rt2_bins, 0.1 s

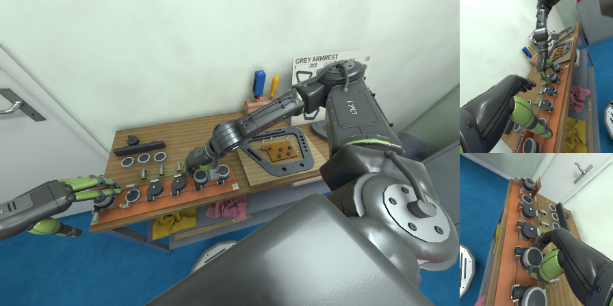R 380 -84 67, -2 0 -100, 66 75 -2, 42, tips 15 19 124, 24 75 126, 5 76 125, -10 43 55, -22 42 50. L 335 171 196, 10 -29 -95, -33 89 -31, 96, tips 15 12 123, 21 -106 124, 4 -106 125, -13 -107 122, -28 -104 102. Base. Head -30 52. Camera 87 -37 553, 53 -31 -79, -50 -87 0

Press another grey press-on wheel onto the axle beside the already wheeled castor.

0 128 128 125 128 128 128 184 128 128 128 128 128 128 128 128 128 128 128 128 128 128 128 128 128 128 128 128 128 0 128 128 128 128 128 128 128 128 128 128 128 128 128 128 128 128 128 128 128 128
